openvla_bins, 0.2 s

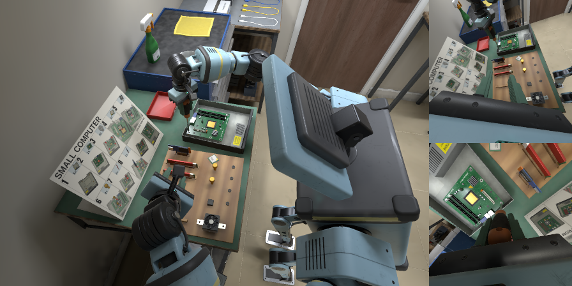R -118 -139 1015, 2 60 80, -69 58 -42, 33. L -106 91 657, 0 -31 95, 81 55 18, 35. Base. Camera 911, 0 -59 -81

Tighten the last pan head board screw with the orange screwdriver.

128 131 133 129 126 126 0 128 128 128 128 128 128 80 128 128 128
